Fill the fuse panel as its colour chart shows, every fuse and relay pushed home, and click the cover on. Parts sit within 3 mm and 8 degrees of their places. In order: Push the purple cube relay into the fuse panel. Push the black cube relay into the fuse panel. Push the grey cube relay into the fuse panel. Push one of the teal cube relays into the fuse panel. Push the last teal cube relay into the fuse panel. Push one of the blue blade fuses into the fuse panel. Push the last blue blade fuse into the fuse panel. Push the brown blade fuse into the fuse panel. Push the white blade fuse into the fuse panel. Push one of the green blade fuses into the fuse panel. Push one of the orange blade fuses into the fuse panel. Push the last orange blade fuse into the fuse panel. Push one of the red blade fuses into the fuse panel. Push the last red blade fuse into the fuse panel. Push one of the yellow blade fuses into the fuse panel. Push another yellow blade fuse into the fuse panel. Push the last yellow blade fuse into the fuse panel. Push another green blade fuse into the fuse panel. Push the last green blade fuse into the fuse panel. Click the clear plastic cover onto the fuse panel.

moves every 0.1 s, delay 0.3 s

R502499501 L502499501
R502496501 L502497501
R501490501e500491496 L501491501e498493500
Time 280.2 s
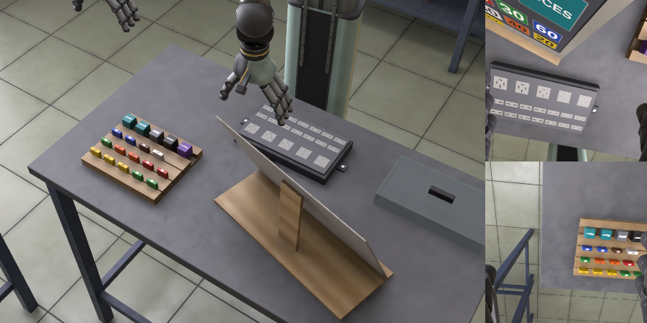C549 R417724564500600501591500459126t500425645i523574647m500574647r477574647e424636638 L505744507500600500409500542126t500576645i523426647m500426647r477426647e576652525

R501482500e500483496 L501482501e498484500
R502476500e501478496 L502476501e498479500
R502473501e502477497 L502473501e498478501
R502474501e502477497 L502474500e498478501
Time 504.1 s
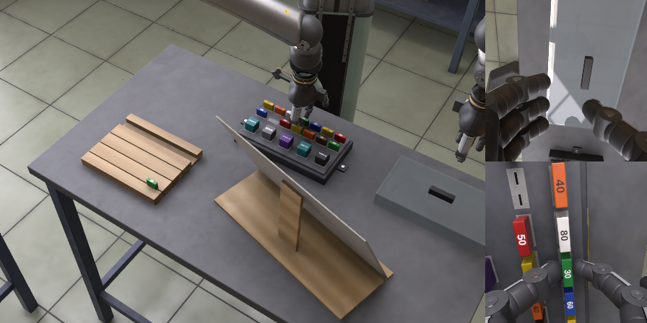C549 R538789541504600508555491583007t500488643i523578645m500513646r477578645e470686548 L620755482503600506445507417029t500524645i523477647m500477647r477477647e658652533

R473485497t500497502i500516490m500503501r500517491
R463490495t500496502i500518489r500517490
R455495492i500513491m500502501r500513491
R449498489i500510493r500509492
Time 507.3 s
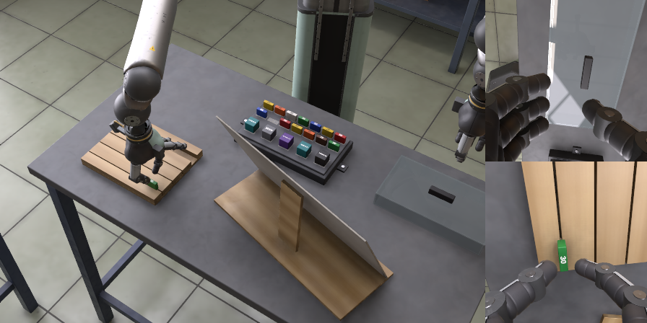C549 R445786491504600508555491583015t500483645i523599633m500516647r477602629e461681552 L620755482503600506445507417029t500524645i523477647m500477647r477477647e658651533

R501504503
R500509503499500501500
R500511502i500504496e509510497
R500510503t500502500m500498500e511511495
R501507502t500505500m500495500e512510495
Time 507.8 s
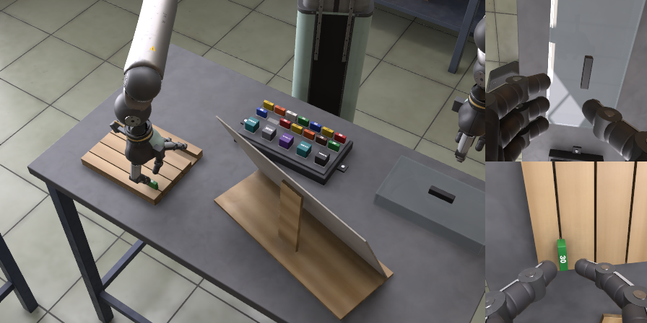C549 R445787491504600508555491583015t500483645i523598633m500516647r477602629e462682551 L620754482503600506445507417029t500524645i523477647m500477647r477477647e658651533

R502503502e509507496
Rt500501500m500498500e506505497
Rt500508497i500503497m500488495r500498502
Rt500514493i500500499m500478489r500494505
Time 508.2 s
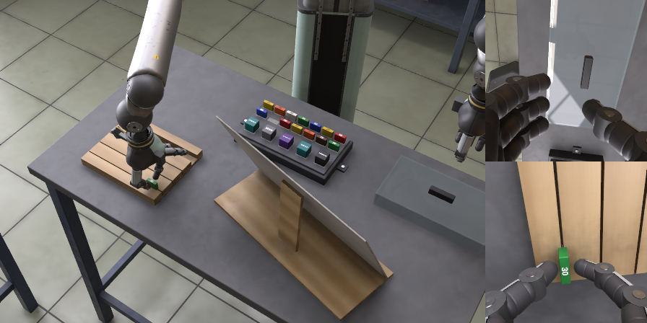C549 R445791491503600507555492583012t500484645i523598633m500514647r477602629e464685551 L620755482503600506445507417029t500524645i523477647m500477647r477477647e658651533

Rt500519491i500497503m500473485
R501499503t500517492i500495503m500476487r500494505
R501498503i500496503r500494505
R501493503i500495503r500494505
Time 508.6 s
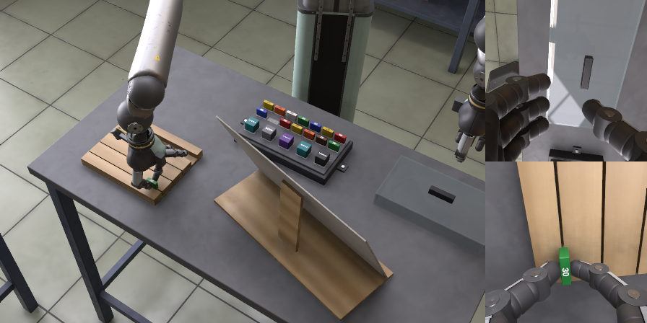C549 R445792491503600507555492583004t500488644i523597634m500509646r477601631e464685551 L620754482503600506445507417029t500524645i523477647m500477647r477477647e658652533

R501487503t500515493i500493504m500477488r500493505
R501481503i500494504
R502477504i500494503
R506475509i500494503m500478488r500497502
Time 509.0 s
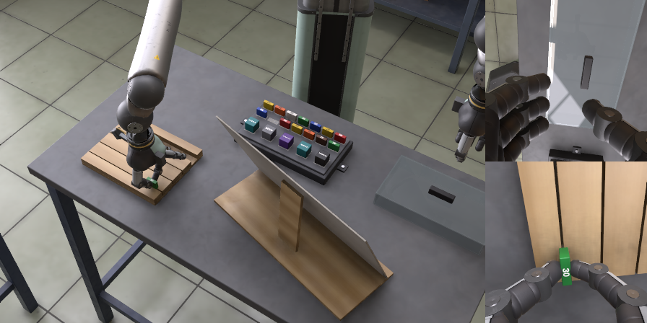C549 R445791491503600507555492583003t500488644i523592638m500509645r477594636e463684551 L620755482503600506445507417029t500524645i523477647m500477647r477477647e658652533

R511475515i500497502r500497502
R518480521501500499500i500496502m500478489
R525487527
R532493532i500499500e480490519
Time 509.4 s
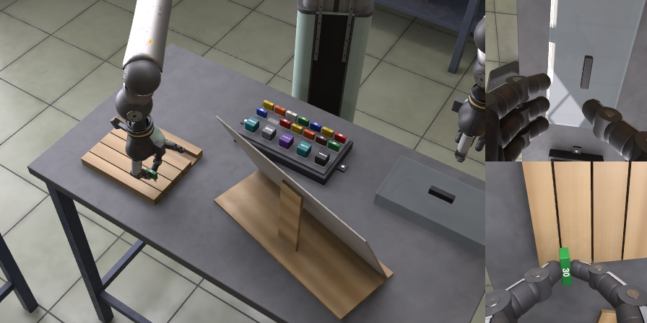C549 R446782492503600507555493583003t500488644i523583643m500509645r477589640e456677554 L620755482503600506445507417029t500524645i523477647m500477647r477477647e658652533

R537498535500500500500t500514493i500499500
R539500535i500498500
R540500534
R542499533
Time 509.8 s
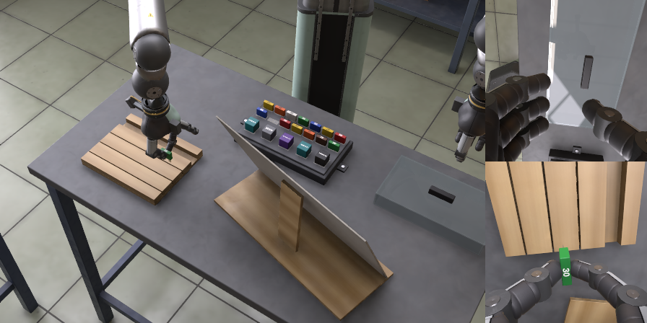C549 R456776503503600507555492583003t500489644i523580645m500509646r477586642e444671564 L620754482503600506445507417029t500524645i523477647m500477647r477477647e658651533

R542500533
R543500531
R543499530
R545499529
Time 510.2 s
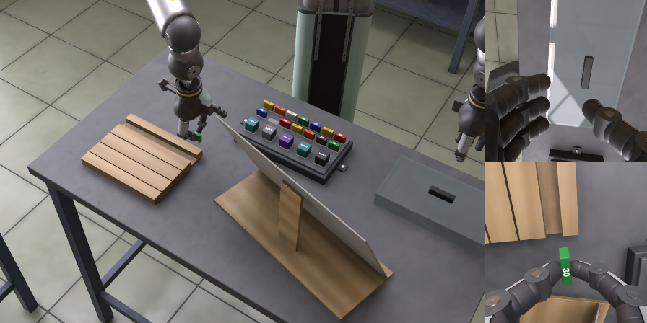C549 R471776516503600507555493583003t500488644i523578645m500509646r477586642e439671570 L620755482503600506445507417029t500524645i523477647m500477647r477477647e658651533

R545500528e511504487
R545500526e515504483
R545499524t500517492m500474486r500501499e519505480
R541501521t500524486i500501500m500464476e519506481
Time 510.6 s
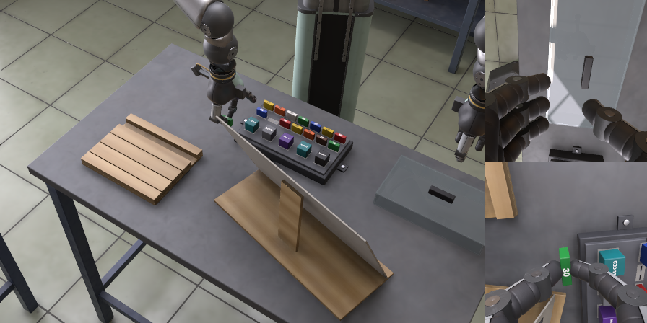C549 R492776531503600507555493583003t500489644i523578645m500509646r477586642e440673569 L620754482503600506445507417029t500524645i523477647m500477647r477477647e658651533

R535505518t500525486m500463475
R527509514t500525485r500498501
R518512509i500499501r500496502
R509514505
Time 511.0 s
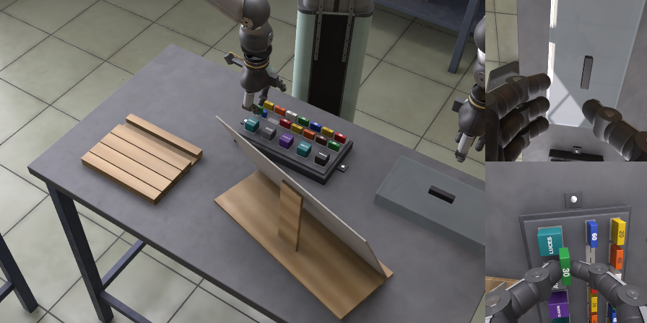C549 R511776541503600507555493583002t500489644i523578645m500509645r477586642e447675562 L620754482503600506445507417029t500524645i523477647m500477647r477477647e658652533

R502515503
R500509501t500525486m500463474r500497501
hold
Rr500497501
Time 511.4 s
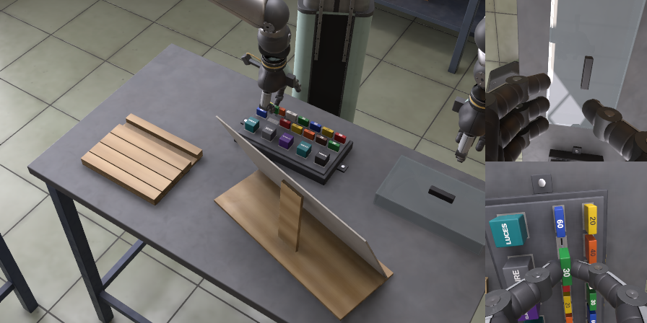C549 R519782545503600507555492583002t500489643i523578645m500509645r477584643e453680557 L620755482503600506445507417029t500524645i523477647m500477647r477477647e658652533

Rr500497501
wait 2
R499500500
R498500500
hold
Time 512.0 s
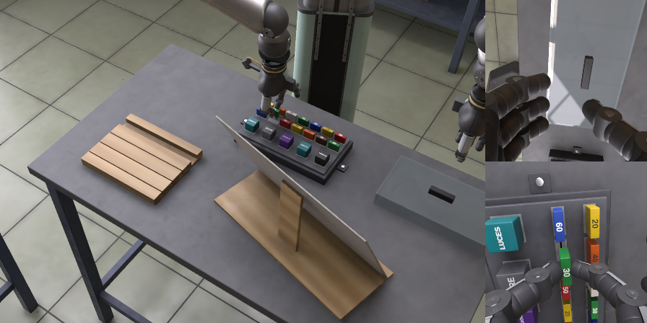C549 R519784545503600507555492583002t500489643i523578645m500509645r477578645e453681557 L620755482503600506445507417029t500524645i523477647m500477647r477477647e658652533

hold
R500499501
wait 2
R500500500501500499500
R500502500502501498500
R500504501
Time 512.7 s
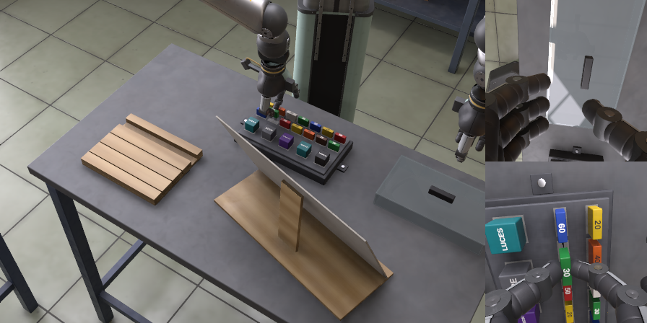C549 R519784545503600507555492583002t500489643i523578645m500509645r477578645e453681558 L620755482503600506445507417029t500524645i523477647m500477647r477477647e658652533

R500505501500500500500
R500505501
R500504502
R500504501
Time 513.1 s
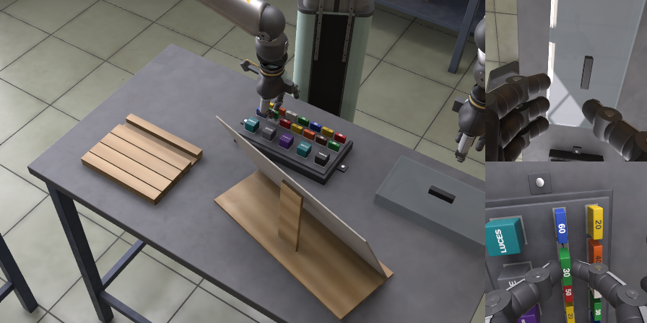C549 R519785544505599509556490583002t500489643i523578645m500509645r477578645e452682558 L620755482503600506445507417029t500524645i523477647m500477647r477477647e658652533

R499504501
hold
R499502501
hold
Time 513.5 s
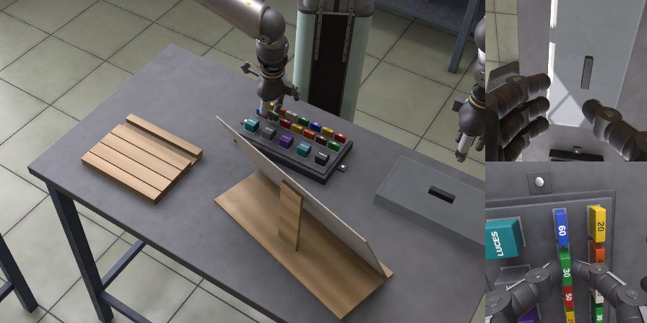C549 R519787544504600509555490583002t500489643i523578645m500509645r477578645e453683558 L620754482503600506445507417029t500524645i523477647m500477647r477477647e658652533

hold
R499504501 L500500501
R499506501 L499502501
R499508502 L499505501
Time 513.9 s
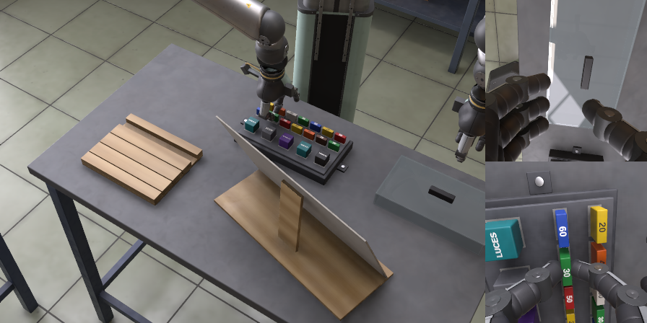C549 R519788544505599509555490583002t500489643i523578645m500509645r477578645e453683558 L620755482503600506445507417029t500524645i523477647m500477647r477477647e658652533

R499509502 L499507500
R499509502 L498508499
R499507501 L498509499
R499507501 L498509500
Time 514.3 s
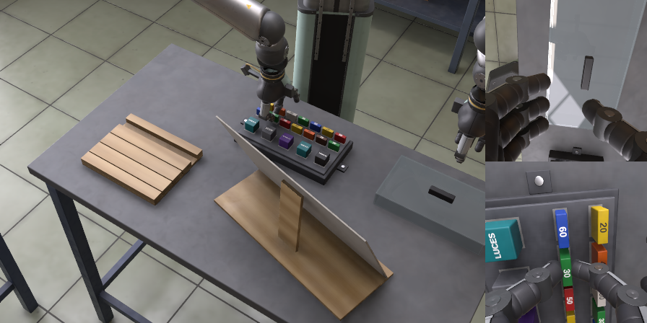C549 R519788544505600509555490583002t500490643i523578645m500509645r477578645e453684558 L620756482503600506445507417029t500524645i523477647m500477647r477477647e658652533

Rt500519490m500470482 L499508500
R499504502t500506498m500489496 L499508500
R499501502t500499500m500499500 L499509499
R500500502m500499500 L498509499
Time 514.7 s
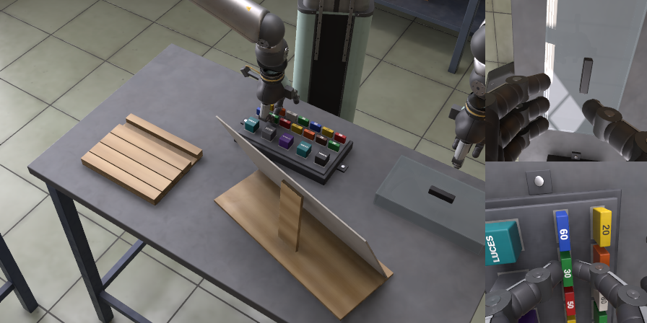C549 R519790544505600509555490583002t500490643i523578645m500509645r477578645e453684558 L619760482503600506445507417029t500524645i523477647m500477647r477477647e656655532

R500499502t500499500m500499500 L498508500
R500498502t500499500m500500499 L499508501
R499496502t500498500m500501500 L499508501
R500490501m500501499 L499508501
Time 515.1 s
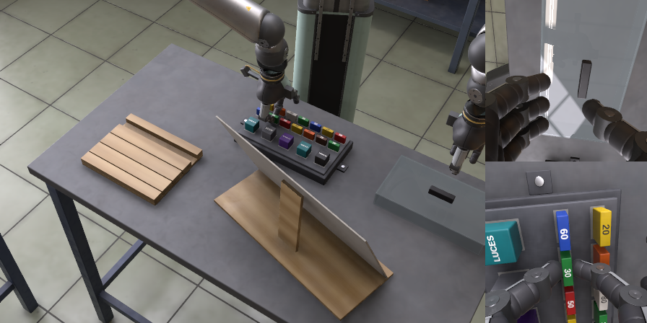C549 R519789544505599509555490583005t500488643i523578645m500512646r477578645e453684558 L619764481503600506445507417029t500524645i523477647m500477647r477477647e655657531

R500483501t500498499 L499508500
R500476501t500499500i500502499m500501500r500502499 L499509500
R500470502t500498501i500513493m500502501r500512494e498481498 L499509501
R495467505i500514492m500503501r500517491e494475501 L499509501
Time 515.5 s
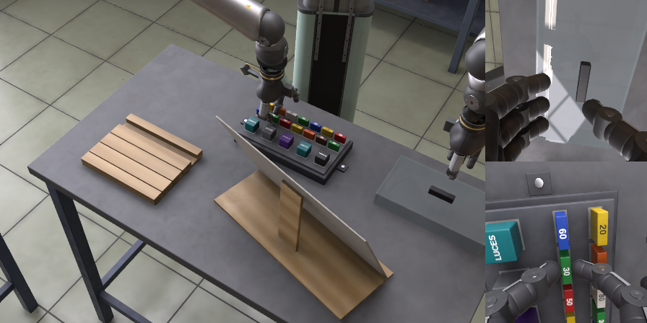C549 R519787544504599509555490583008t500486644i523578645m500512646r477578645e453683558 L618768481503600506445507417029t500524645i523477647m500477647r477477647e654660530

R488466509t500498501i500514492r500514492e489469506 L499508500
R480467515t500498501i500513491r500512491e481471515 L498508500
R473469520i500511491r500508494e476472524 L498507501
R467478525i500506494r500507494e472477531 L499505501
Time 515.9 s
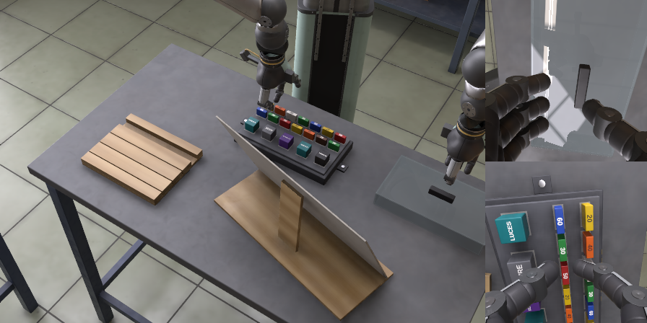C549 R518775545504600509555490583011t500484644i523587641m500514646r477588640e450675559 L618773480503600506445507417029t500524645i523477647m500477647r477477647e652663530

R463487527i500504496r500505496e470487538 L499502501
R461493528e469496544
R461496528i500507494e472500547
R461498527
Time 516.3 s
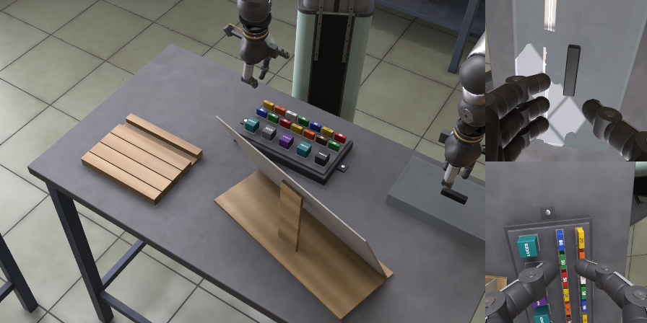C549 R507763553504600508555491583014t500483645i523598633m500515646r477600632e440663569 L617776480503600506445507417029t500524645i523477647m500477647r477477647e651665529

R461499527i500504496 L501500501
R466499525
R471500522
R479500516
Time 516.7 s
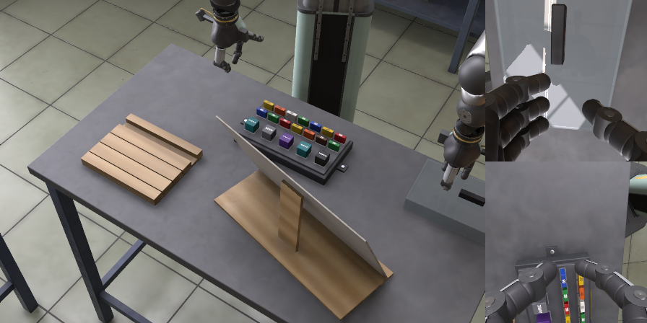C549 R489761565505600509555490583015t500483645i523601630m500515646r477603629e426663591 L617776480503600506445507417029t500524645i523477647m500477647r477477647e651665529

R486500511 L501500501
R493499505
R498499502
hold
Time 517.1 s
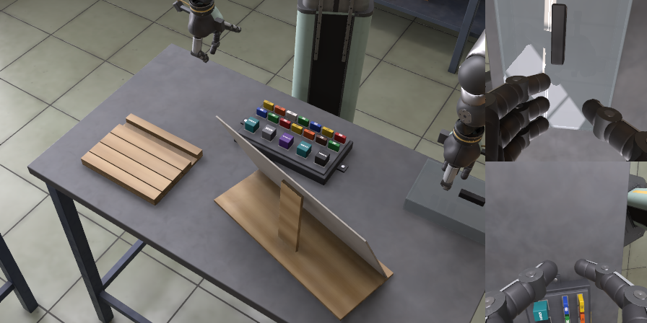C549 R477761573505599509555490583015t500483645i523602629m500515646r477603629e421666612 L617776480503600506445507417029t500524645i523477647m500477647r477477647e651665529

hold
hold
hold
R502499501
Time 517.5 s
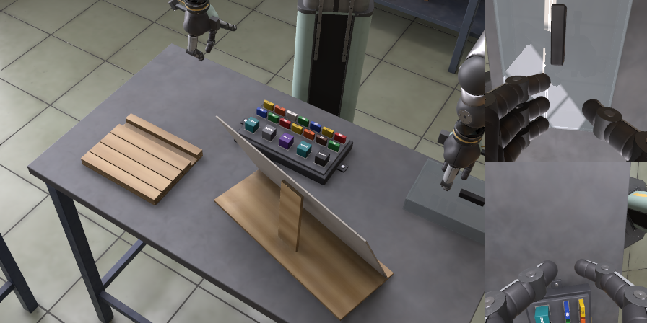C549 R474761575504600509555490583015t500483645i523602629m500515646r477603629e420667615 L617776480503600506445507417029t500524645i523477647m500477647r477477647e651665529

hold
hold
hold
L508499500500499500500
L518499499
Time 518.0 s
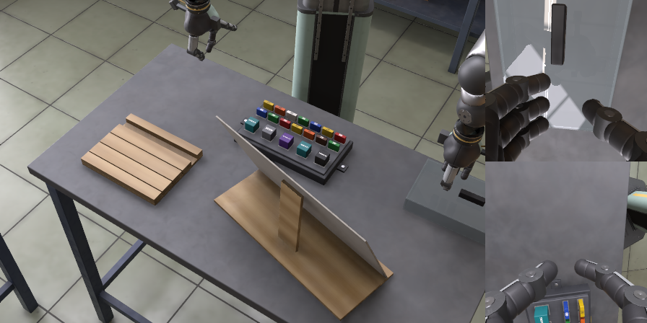C549 R474761575504600509555490583015t500483645i523602629m500515646r477603629e420666615 L617776480503600506445507417029t500524645i523477647m500477647r477477647e651665529

L530499498500499500500
L537500497e517507505
L533500497500499500500e514509506
L523500499e507504503
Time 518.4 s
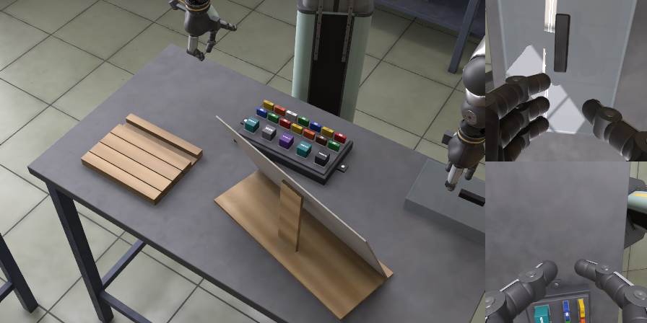C549 R474761575504599509555490583015t500483645i523602629m500515646r477603629e420666615 L620776479504600506446507416029t500524645i523477647m500477647r477477647e652665530

L511499499
L503498501
hold
hold
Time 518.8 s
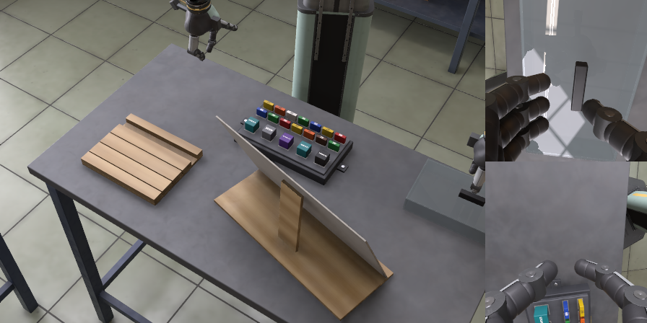C549 R475761575504600509555490583015t500483645i523602629m500515646r477603629e420667615 L632777478503600506447507415029t500524645i523477647m500477647r477477647e659667532

L496505498499499499500
L493511495
L493515495499500499500
L495517497
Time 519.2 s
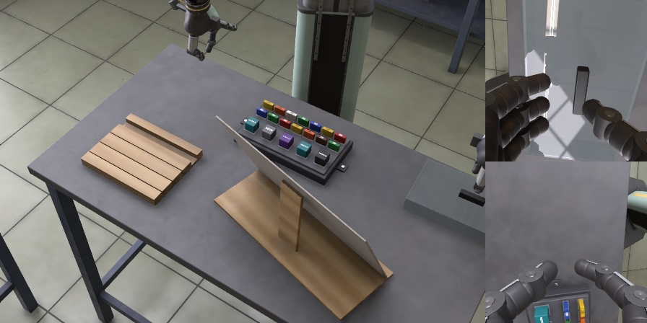C549 R474761575504600509555490583015t500483645i523602629m500515646r477603629e420667615 L634776477503600506447507415029t500524645i523477647m500477647r477477647e659667532

L497516499
L499515501t500499500i500502500m500502500r500502500
L501510502t500495500i500506500m500506500r500506500
L502506502t500492500i500509500m500509500r500509500
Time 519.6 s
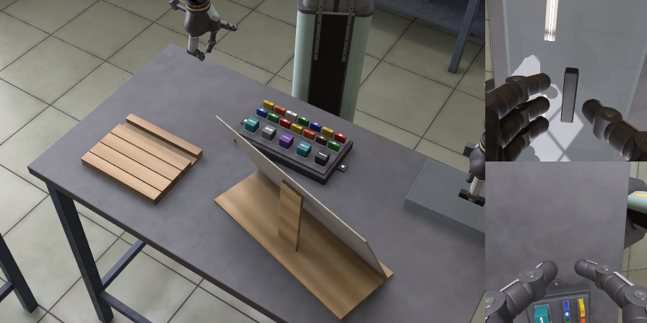C549 R474761575504600509555490583015t500483645i523602629m500515646r477603629e420667615 L631782475505600505448507415029t500524645i523477647m500477647r477477647e654671530

L501502501t500489500i500506500m500506500r500506500
Lt500495500i500506499m500506499r500506499
Lt500495500i500505500m500505500r500505500
Lt500496498i500503499m500503499r500503499
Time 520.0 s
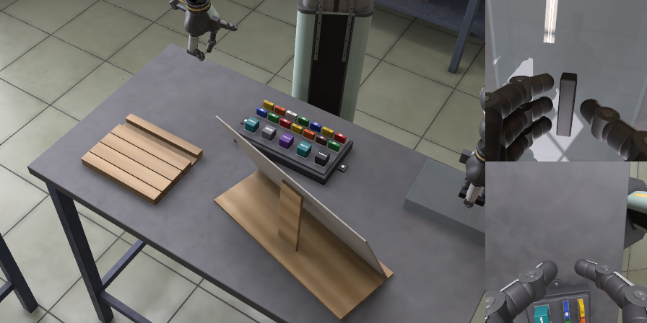C549 R474761575504600509555490583015t500483645i523602629m500515646r477603629e420667615 L631787475505600505448507415025t500522645i523480647m500480647r477480647e653674530

Lt500485494i500508497m500508497r500508497
Lt500476487i500513494m500513494r500513494
Lt500476487i500513494m500513494r500513494
L501499501t500476487i500514494m500514494r500514494
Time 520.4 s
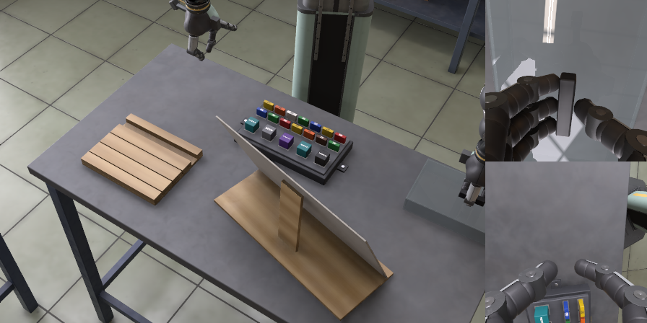C549 R474761575504600509555490583015t500483645i523602629m500515646r477603629e420667615 L631787475505600504448506415012t500516645i523486647m500486647r477486647e653674530

L501495501t500476487i500514494m500514494r500514494
L501489501
L500482501t500475487r500515494
L500477501
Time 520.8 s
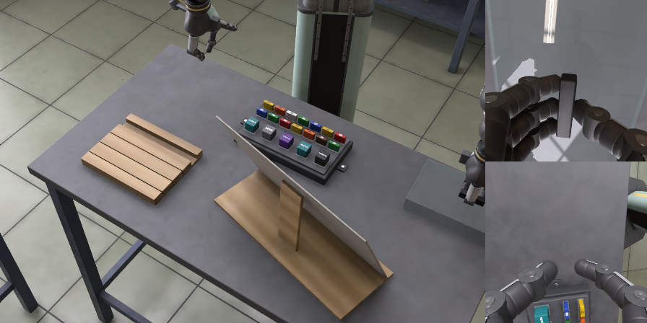C549 R474761575504599509555490583015t500483645i523602629m500515646r477603629e420667615 L631788475505600505448506415008t500513643i523488646m500487646r477487646e653675530

L500472502
L499471502
L495475505
L488480508
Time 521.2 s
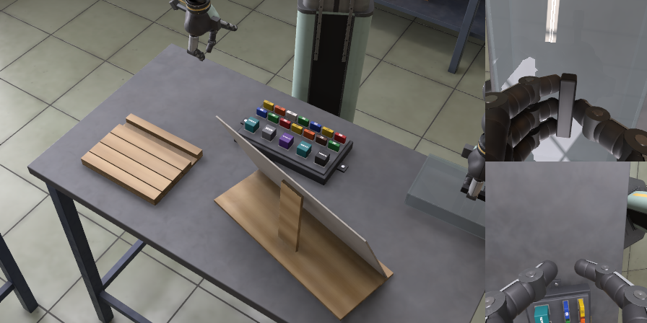C549 R474761575504600509555490583015t500483645i523602629m500515646r477603629e420667615 L631781475505600504448506415008t500513643i523488646m500487646r477487646e655670530

L478486513
L469491518
L461495523
L458498525
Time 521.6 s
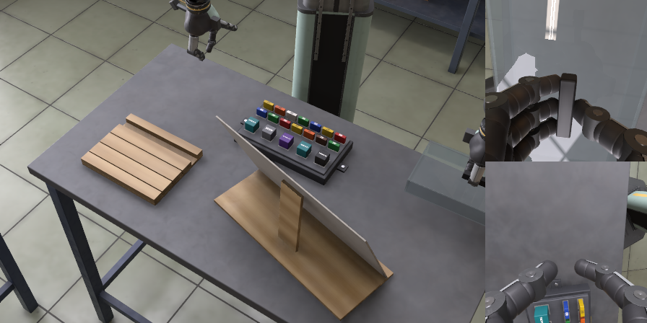C549 R474761575504600509555490583015t500483645i523602629m500515646r477603629e420667615 L628771477505600504448506415008t500513644i523488646m500487646r477487646e657664531

L457499526
L456499527500501501500e481499494
L456499526
L456498526
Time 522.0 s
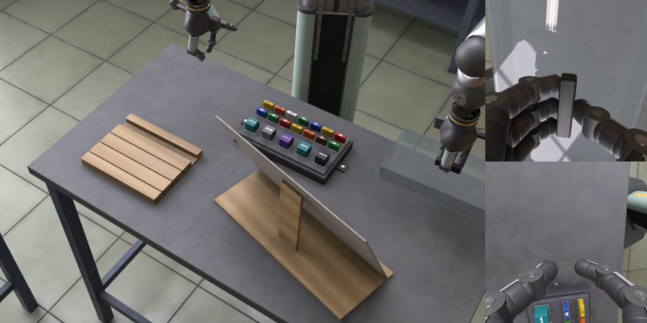C549 R474761575504600509555490583015t500483645i523602629m500515646r477603629e420667615 L612769486505600504448506415008t500513644i523488646m500487646r477487646e655663530

L457499526
L457499526
L457499526
L456498526500501500500e463495495
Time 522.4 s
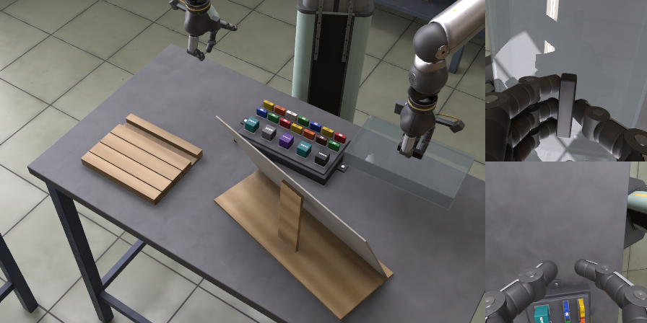C549 R474761575504600509555490583015t500483645i523602629m500515646r477603629e420667615 L592769497505600505447506415008t500513644i523488646m500487646r477487646e646663528

L457498526e460493497
L456498527e460499499
L456499527e462504500
L457499526
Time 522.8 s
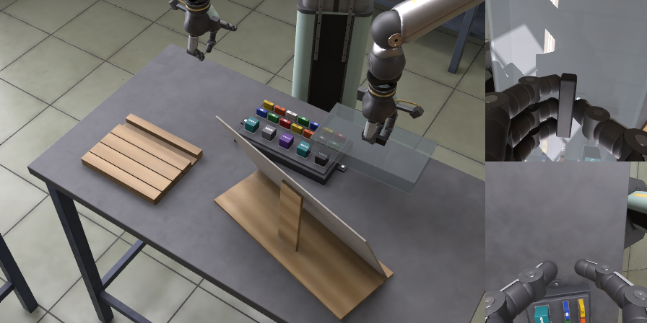C549 R474761575504599509555490583015t500483645i523602629m500515646r477603629e420667615 L573769508505600505447507416008t500513644i523488646m500487646r477487646e633664525

L457499526e458501505
Re500499499 L458499525e456495507
L461499523e459497509
L467500520
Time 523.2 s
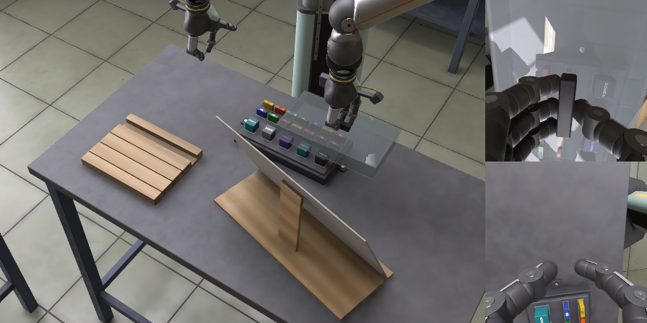C549 R474761575504600509555490583015t500483645i523602629m500515646r477603629e420666614 L553769520505600505446507416008t500513644i523488646m500487646r477487646e616664525

L477502516500501501500
L485502511
L494501505
hold
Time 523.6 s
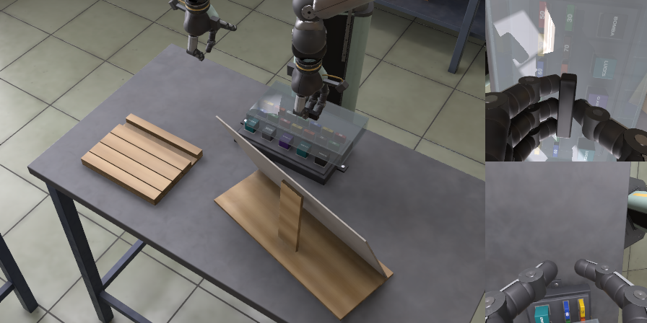C549 R474761575504600509555490583015t500483645i523602629m500515646r477603629e420666614 L538769528505600505446507416008t500513644i523488646m500487646r477487646e599664529

L501498501
hold
L500499501
L499503499500501500500
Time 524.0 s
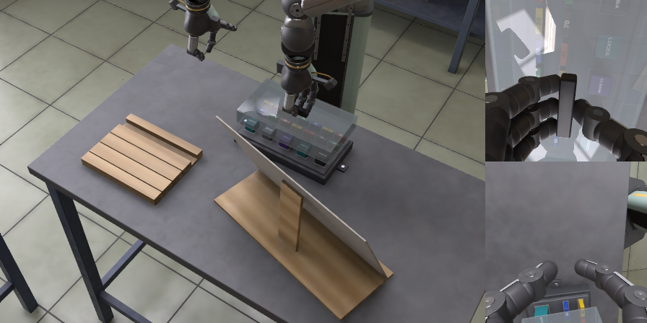C549 R474761575504600509555490583015t500483645i523602629m500515646r477603629e420666614 L532770532505600505446506416008t500513644i523488646m500487646r477487646e595665530

L498508498
L499510498501501500500
L500510500
L501509501
